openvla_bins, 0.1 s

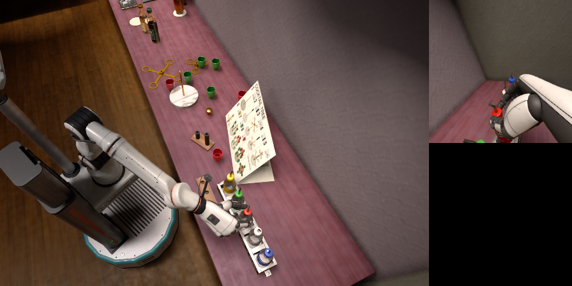R 124 274 1075, 67 3 74, 50 72 -49, 10, tips 28 45 176, 23 87 177, 10 64 89, -15 61 80, -31 59 73. Base. Camera 1235, -1 -53 -85

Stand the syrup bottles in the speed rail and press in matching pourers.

128 125 124 128 128 128 0 128 128 128 128 128 128 128 128 128 128 128 128 128 128 128 128 128 128
